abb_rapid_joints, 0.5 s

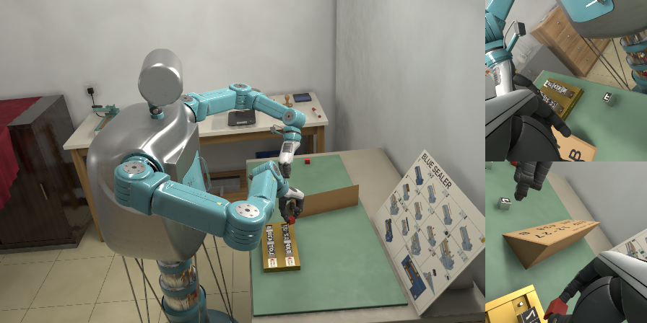R joints 81 19 -94 108 47 -68 61, 428 29 87, -7 -5 -100, 81 58 -9, 7, tips 16 31 124, 16 62 125, 6 44 63. L joints 78 62 -84 104 115 -65 -69, 405 229 115, 1 -1 -100, 18 98 -1, 22, tips 15 -21 124, 15 -73 125, 7 -44 74. Torso joints 354. Base. Camera 498 -1062 912, -17 86 -48, 99 14 -10
T_ROB_R: MoveAbsJ [81.0,18.9,-94.2,107.7,46.8,-68.4,60.8], vmax, fine, tool0;
T_ROB_R: g_MoveTo 7.4;
T_ROB_R: Set_thumb [15.5,30.8,123.7];
T_ROB_R: Set_index [16.1,62.0,124.8];
T_ROB_R: Set_middle [6.3,44.4,63.3];
T_ROB_L: MoveAbsJ [78.1,62.2,-83.8,103.8,114.6,-65.4,-68.6], vmax, fine, tool0;
T_ROB_L: g_MoveTo 21.9;
T_ROB_L: Set_thumb [15.4,-21.2,123.8];
T_ROB_L: Set_index [15.3,-72.8,125.1];
T_ROB_L: Set_middle [6.6,-43.6,73.6];
Set_torso [353.6];
Set_base [0.0,0.0,0.0];

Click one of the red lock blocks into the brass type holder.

T_ROB_R: MoveAbsJ [76.6,5.9,-93.4,102.7,41.6,-88.9,89.6], vmax, fine, tool0;
T_ROB_R: g_MoveTo 0.0;
T_ROB_R: Set_thumb [17.4,48.0,118.0];
T_ROB_R: Set_index [18.7,45.8,119.1];
T_ROB_R: Set_middle [6.3,44.6,62.9];
T_ROB_L: MoveAbsJ [74.1,78.9,-82.2,102.2,110.7,-49.6,-47.9], vmax, fine, tool0;
T_ROB_L: g_MoveTo 22.1;
T_ROB_L: Set_thumb [15.6,-20.6,123.9];
T_ROB_L: Set_index [15.9,-72.6,125.0];
T_ROB_L: Set_middle [6.6,-43.7,73.8];
Set_base [0.0,-0.1,0.0];
